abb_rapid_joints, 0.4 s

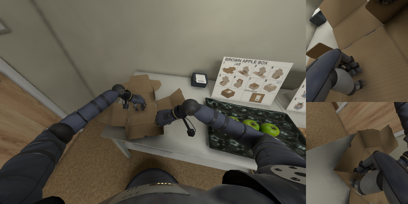R joints 30 46 -48 125 63 -65 -40, 402 -93 66, 27 1 -96, -5 100 0, 0, tips 17 37 124, 21 51 124, 4 51 125, -13 51 123, -28 51 110. L joints 53 23 -63 77 75 -62 -38, 561 35 18, 0 4 -100, -21 98 4, 16, tips 15 -31 124, 21 -62 125, 4 -63 126, -12 -63 122, -28 -65 109. Torso joints 661. Camera 124 -9 608, 64 -7 -77, -12 -99 0
T_ROB_R: MoveAbsJ [29.6,46.0,-48.5,124.6,63.4,-64.8,-39.9], vmax, fine, tool0;
T_ROB_R: g_MoveTo 0.0;
T_ROB_R: Set_thumb [16.6,37.2,124.1];
T_ROB_R: Set_index [21.0,50.9,124.3];
T_ROB_R: Set_middle [4.0,51.3,125.0];
T_ROB_R: Set_ring [-13.0,51.0,122.6];
T_ROB_R: Set_little [-28.2,51.0,109.6];
T_ROB_L: MoveAbsJ [53.1,23.2,-62.9,76.5,75.4,-62.4,-37.9], vmax, fine, tool0;
T_ROB_L: g_MoveTo 16.3;
T_ROB_L: Set_thumb [14.8,-31.1,124.5];
T_ROB_L: Set_index [21.0,-62.1,125.5];
T_ROB_L: Set_middle [3.9,-62.7,125.8];
T_ROB_L: Set_ring [-12.4,-62.5,121.8];
T_ROB_L: Set_little [-28.0,-64.6,109.5];
Set_torso [660.6];

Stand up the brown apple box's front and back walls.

T_ROB_R: MoveAbsJ [36.0,42.1,-48.1,117.3,68.1,-67.8,-43.7], vmax, fine, tool0;
T_ROB_R: g_MoveTo 0.1;
T_ROB_R: Set_thumb [16.0,53.2,118.2];
T_ROB_R: Set_index [20.7,45.9,122.1];
T_ROB_R: Set_middle [4.0,46.3,123.1];
T_ROB_R: Set_ring [-11.8,46.6,120.4];
T_ROB_R: Set_little [-27.1,48.8,108.5];
T_ROB_L: MoveAbsJ [52.8,22.8,-63.4,75.4,75.2,-62.3,-38.4], vmax, fine, tool0;
T_ROB_L: g_MoveTo 22.4;
T_ROB_L: Set_thumb [14.8,-32.0,124.8];
T_ROB_L: Set_index [22.0,-74.0,127.6];
T_ROB_L: Set_middle [3.9,-62.6,126.7];
T_ROB_L: Set_ring [-12.4,-62.8,121.8];
T_ROB_L: Set_little [-27.9,-65.3,109.5];
